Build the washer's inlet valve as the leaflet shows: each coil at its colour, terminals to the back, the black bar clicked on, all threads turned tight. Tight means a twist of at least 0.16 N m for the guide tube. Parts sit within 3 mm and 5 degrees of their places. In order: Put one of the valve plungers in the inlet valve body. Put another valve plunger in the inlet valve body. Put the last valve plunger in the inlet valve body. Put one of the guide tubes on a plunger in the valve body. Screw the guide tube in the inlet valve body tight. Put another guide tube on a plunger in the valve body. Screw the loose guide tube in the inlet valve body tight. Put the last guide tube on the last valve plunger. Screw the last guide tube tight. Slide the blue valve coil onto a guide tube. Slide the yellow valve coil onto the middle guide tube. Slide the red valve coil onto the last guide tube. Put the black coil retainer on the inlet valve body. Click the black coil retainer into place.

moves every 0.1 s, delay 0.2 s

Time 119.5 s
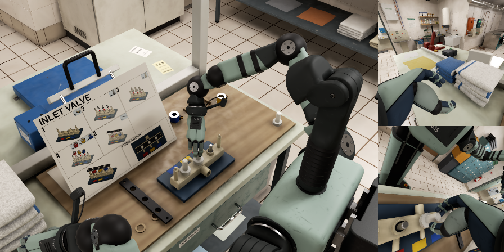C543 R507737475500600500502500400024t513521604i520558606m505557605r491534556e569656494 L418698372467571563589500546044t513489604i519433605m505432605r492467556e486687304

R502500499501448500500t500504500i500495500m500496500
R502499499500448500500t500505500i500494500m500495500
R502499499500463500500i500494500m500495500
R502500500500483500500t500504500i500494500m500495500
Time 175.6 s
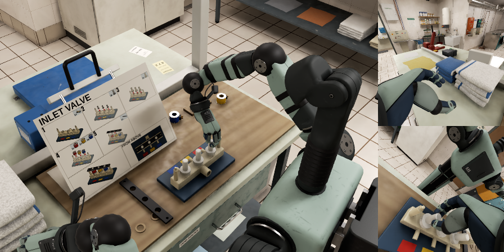C543 R518737485500600500542500409011t511528604i520551605m505553605r492534553e556655482 L418698372468571563589500546044t513489604i519433605m505432605r492467556e486687304

R502499500500553500500t505514496i499494498m499492497r500500498
R502499500500553500500i499494498r500500498
R502499500500553501500r500500498
R501499499500553501500t505514495m500493497r500501498
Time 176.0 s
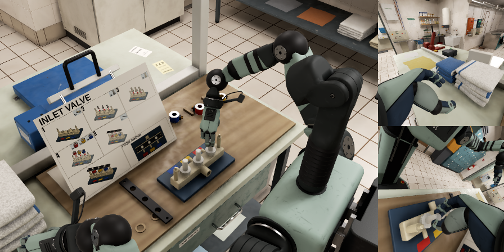C543 R518737485501600500463500407011t511528604i520551605m505552605r492534551e569646482 L418698372467571563589500546044t513489604i519433605m505432605r492467556e486687304

R501499499500552500500i499493498
R501499499500551500500
R501499499500542501500
R501499499500530501500r500501499
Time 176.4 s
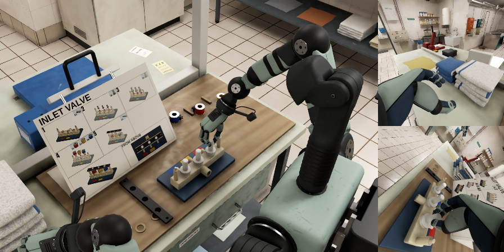C543 R518737485501600500404501471010t512529604i520551605m505552605r492535548e578635469 L418697372467571563589500546044t513489604i519433605m505432605r492467556e486687304

R501499500500516500500
hold
Rt504511497i498494498m500493497r500501499
Rt504509497m500494497
